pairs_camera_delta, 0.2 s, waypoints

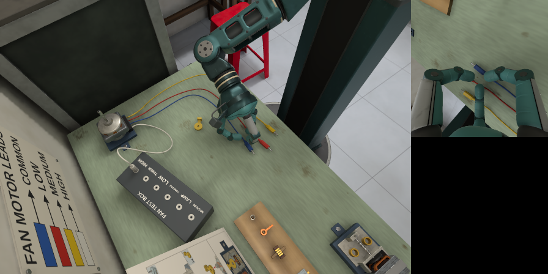R 111 3 653, 32 76 56, -38 -44 81, 20, tips 0 -19 136, 16 9 137, -16 9 136. Base. Camera 623, -10 -46 -88

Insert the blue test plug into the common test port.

position x=+0 y=+0 z=+0 rotation rx=+0.4 ry=+0.0 rz=+0.1 grip=-1 thumb thumb_x=+0 thumb_y=+0 thumb_z=+0 index index_x=+0 index_y=+0 index_z=+0 middle middle_x=+0 middle_y=+0 middle_z=+0 | base forward=+0 left=+0 turn_left=+0.0
